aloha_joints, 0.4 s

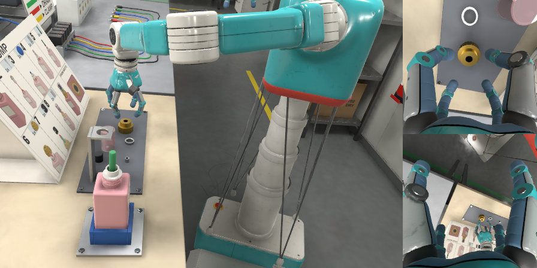R joints 103 26 -54 109 -70 104 -161, 282 -5 358, 0 0 -100, 0 100 0, 126, tips 0 -73 123, 72 0 123, 0 72 123, -72 0 123. L joints 72 63 -83 94 -92 71 126, 483 315 79, 0 0 -100, 17 99 0, 60, tips 0 37 123, 37 0 123, 0 -36 123, -36 0 123. Torso joints 468. Base. Camera 136 1101 591, 12 -82 -56, -96 -24 14
[1.251, 1.093, -1.446, 1.639, -1.606, 1.245, 2.204, 0.47, 0.000, 0.037, 0.123, 0.037, 0.000, 0.123, 0.000, -0.036, 0.123, -0.036, 0.000, 0.123, 1.795, 0.462, -0.945, 1.908, -1.214, 1.812, -2.810, 1.00, 0.000, -0.073, 0.123, 0.072, 0.000, 0.123, 0.000, 0.072, 0.123, -0.072, 0.000, 0.123, 0.468, 0.000, 0.000, 0.000]

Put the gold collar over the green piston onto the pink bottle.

[1.239, 1.088, -1.450, 1.635, -1.617, 1.232, 2.202, 0.47, 0.000, 0.036, 0.123, 0.037, 0.000, 0.123, 0.000, -0.037, 0.123, -0.037, 0.000, 0.123, 1.795, 0.462, -0.945, 1.907, -1.214, 1.811, -2.810, 1.00, 0.000, -0.073, 0.123, 0.072, 0.000, 0.123, 0.000, 0.072, 0.123, -0.072, 0.000, 0.123, 0.468, 0.000, 0.000, 0.000]
